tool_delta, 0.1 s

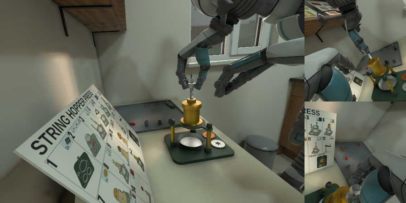R 131 92 466, 0 100 1, -70 -1 72, 22, tips 21 37 153, 35 79 155, 8 80 155. L 198 109 251, -27 89 35, 54 45 -71, 119, tips 21 14 152, 30 -130 154, 6 -130 154. Base. Camera 344, -2 30 95, 100 7 0

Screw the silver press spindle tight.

R499500499500500456507t500496500i500504500m500504500 L500500500500500500500t500500500i500500500m500500500 B500500500
